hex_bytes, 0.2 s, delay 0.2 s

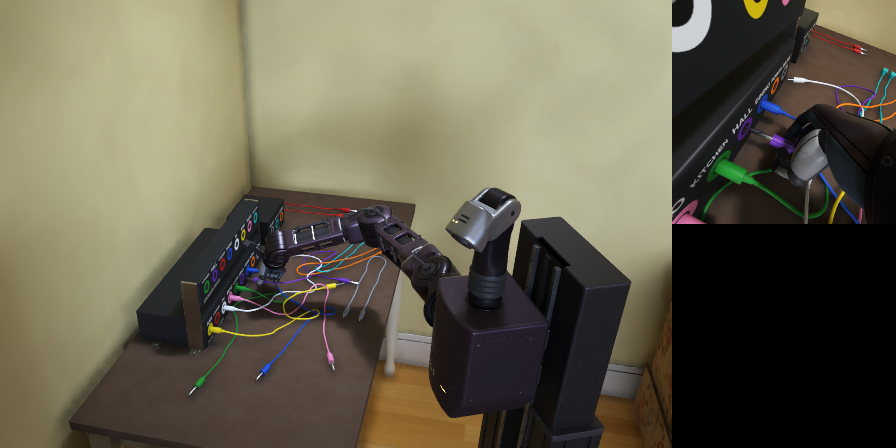R -203 1023 1501, -43 90 -10, 22 21 95, 1, tips 15 31 89, 15 51 90, 6 38 52, -8 36 47, -18 35 43. Base. Camera 1054, 1 48 88, 100 -1 0

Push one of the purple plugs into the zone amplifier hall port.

84780481A8038067FCFFF800800800800800800800800800800800800800800800800800800
